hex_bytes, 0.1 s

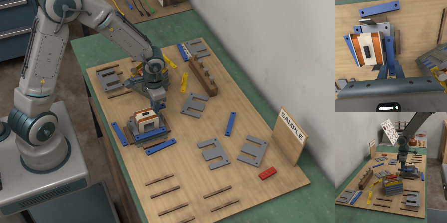R -52 1059 943, 0 100 0, -39 0 92, 18. Base. Camera 1138, 0 76 66, 100 1 0

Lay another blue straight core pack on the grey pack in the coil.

80A7F084C800800800FFF800800800
